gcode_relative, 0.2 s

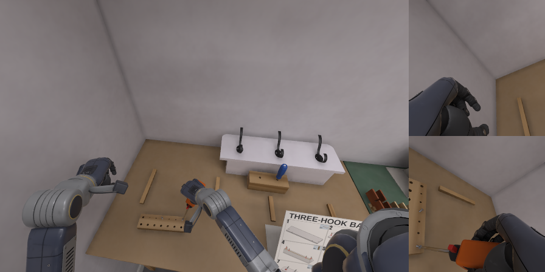R 442 -30 1008, 21 -8 -98, 78 62 11, 36, tips 7 18 124, 22 67 125, 5 71 124, -13 69 122, -27 68 109. L 460 213 1216, 26 0 -97, -97 -1 -26, 13, tips 15 -27 124, 15 -67 126, 6 -43 74, -10 -41 66, -22 -39 60. Base. Camera 112 -16 1708, 69 -14 -71, -20 -98 0

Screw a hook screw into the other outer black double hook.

T1 G91 G1 X1.5 Y-2.8 Z5.3 A0.0 B0.0 C0.0 S20.9
